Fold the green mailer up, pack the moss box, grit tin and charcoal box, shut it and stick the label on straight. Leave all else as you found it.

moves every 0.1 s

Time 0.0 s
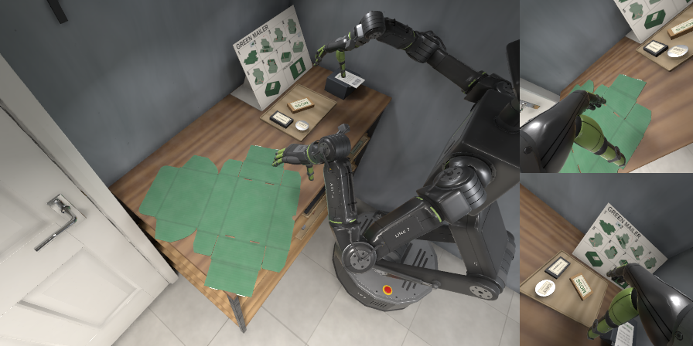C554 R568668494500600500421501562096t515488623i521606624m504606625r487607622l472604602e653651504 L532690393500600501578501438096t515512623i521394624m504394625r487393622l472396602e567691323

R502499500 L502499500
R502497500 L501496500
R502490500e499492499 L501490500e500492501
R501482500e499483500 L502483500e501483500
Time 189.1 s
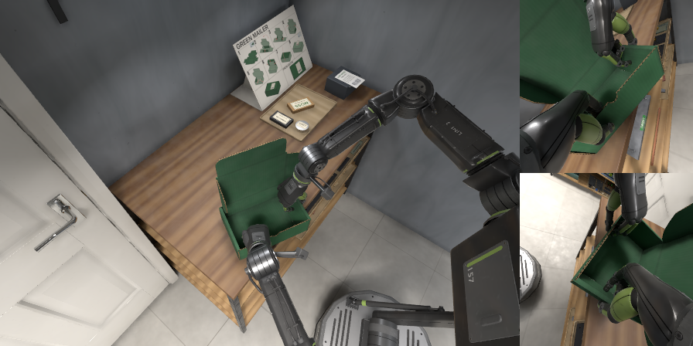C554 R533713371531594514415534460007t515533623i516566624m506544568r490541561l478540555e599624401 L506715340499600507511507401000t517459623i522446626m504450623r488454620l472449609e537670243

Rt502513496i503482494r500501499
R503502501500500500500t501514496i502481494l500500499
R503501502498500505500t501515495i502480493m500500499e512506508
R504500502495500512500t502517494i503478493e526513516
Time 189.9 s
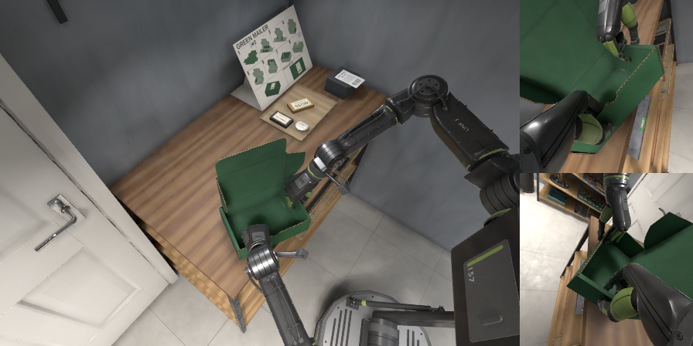C554 R534712371502600501409502458003t515536622i515563624m506544567r490542560l478540554e614630409 L506715340499600507511507401000t517459623i522446626m504450623r488454620l472449609e537670243

R502498501495500511500t502520492i504473488m500500499r500500499l501501499
Rt503522491i505473488
Rt503523491i505471488
Rt503524490i505470487m500500499l500500499
R500500500t503525489i505470486r499501499
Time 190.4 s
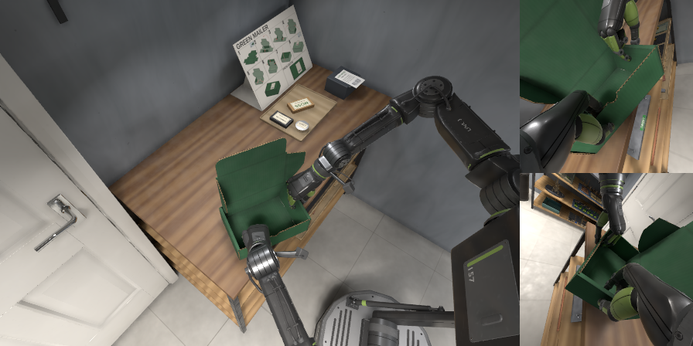C554 R534712372496600498409495458002t516536623i517563625m506544566r490542559l479541553e619631411 L506715340499600507511507401000t517459623i522446626m504450623r488454620l472449609e537670243

R500502500t503526488i504469485m500501498r499501498
R500505500t502522491i504473488l500501499
R500508500t502519493i504476490m500501498r500501498
R500510500t503517494i504478491l500501499
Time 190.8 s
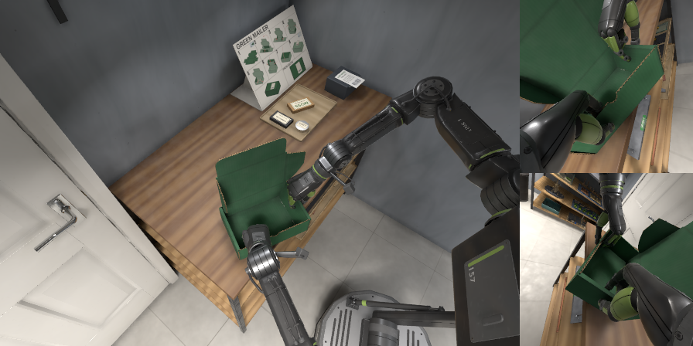C554 R534712371495600498409494458003t515536623i515562625m506545563r490543557l478542552e619632411 L506715340499600507511507401000t517458623i522446626m504450623r488454620l472449609e537670243

R500513501t503516494i504479492
R500516501t502515495i503481493 L501516498
R501517501t501517494i502482494
R502518501t501517494i502484494
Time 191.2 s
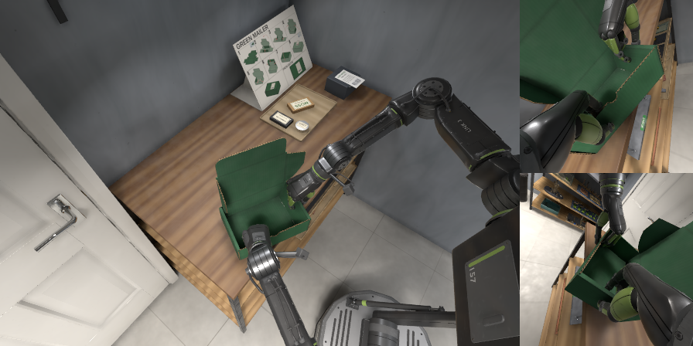C554 R534713371493600497409493458005t515534623i516561624m506545563r490543556l478542551e618633411 L506715340498600507511507401000t517458623i522445626m504450623r488454620l472449609e537670243

R502519502i503485495
R502519502 L501517498
R502519502t502517494
R502519501i502485495 L501517498
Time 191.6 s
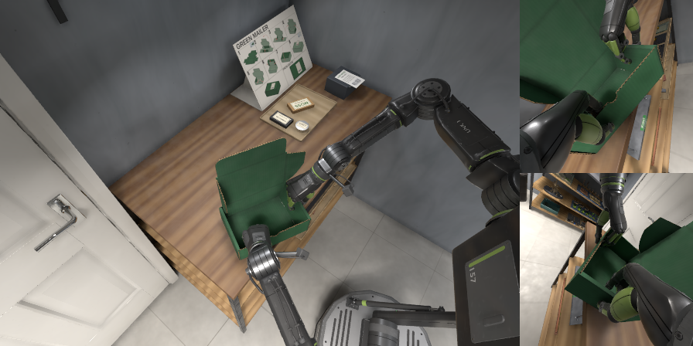C554 R533714371493600498409493459006t515532623i516561624m506545562r490543556l478542551e618633411 L506715340498600507511508401000t517458623i521445626m504450623r488454620l472449609e537670243

hold
hold
hold
R503514502
R503509502
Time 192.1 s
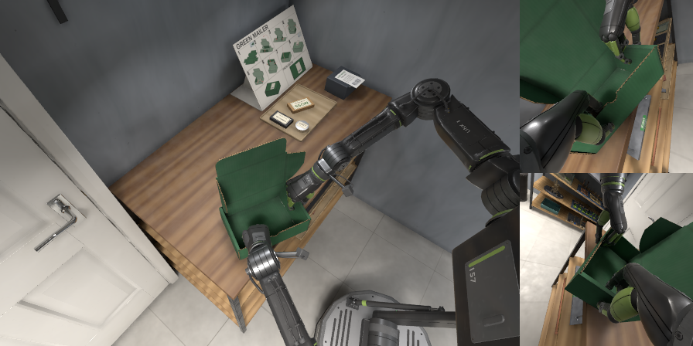C554 R533714371494600498409493458006t515532623i516561624m506546562r490543556l478542551e618633411 L506715340499600507511508401000t517458623i521446626m504450623r488454620l472449609e537670243

R503506502
R502505501
R502504501
R502503501
Rt502516495 L501516498
hold
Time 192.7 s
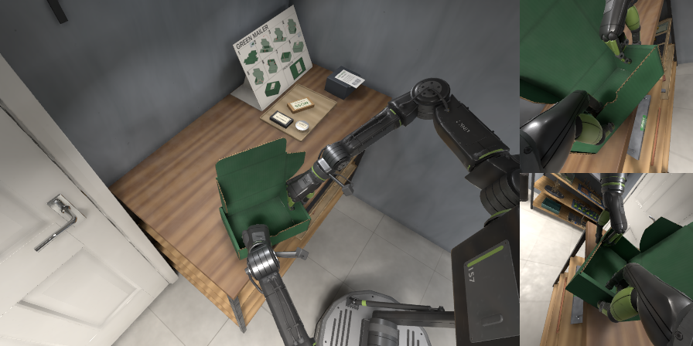C554 R534714371495600498409494458006t515533623i516562624m506545563r490543556l478542551e618633411 L506715340499600507511507401000t517458623i521446626m504450623r488454620l472449609e537670243

hold
R499501500502500496500t502521493i503480493
R499501500503500493500t504533485i506468485m500500501l501499500
R499501499504500492500t506539479i508463479
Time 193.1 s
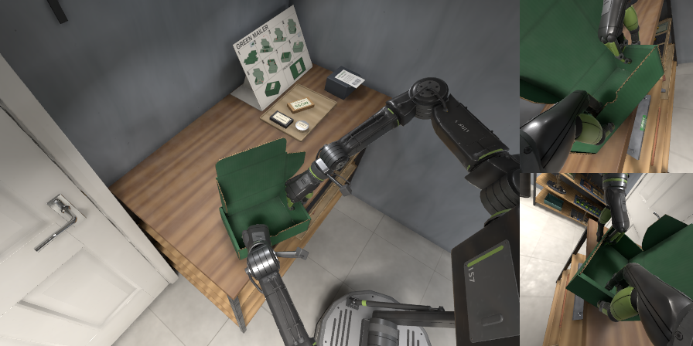C554 R533714371500600500409501458005t515533624i516561624m506545563r490543556l478542551e616632410 L506715340499600507511507401000t517458623i521446626m504450623r488454620l472449609e537670243

R498500499504500492500t505537481i507466482
R498500499503500492500t504531486i505472487m500500499
R498499499503500492500t502522492i503481493
R498498498504500491500t501508497i501494498m500501500
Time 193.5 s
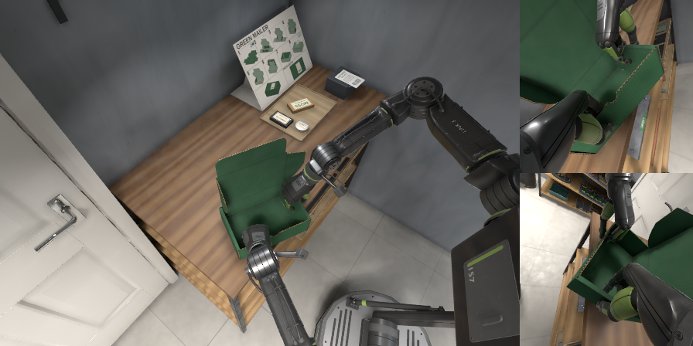C554 R533714371512599505410513459006t515532625i516560624m506545562r490543556l478541551e611630408 L506715340499600507511507401000t517458623i521446626m504450623r488454620l472449609e537670243

R498498498504499491500t500501499i500501500m500500501
R497497498504499492500t500499499i500503500
R497497498503500493500t501509498i501498500m500498511r500497510l500498508 L501515498
R499499499503500493500t503527492i503481494m500498508r500497507l501498506
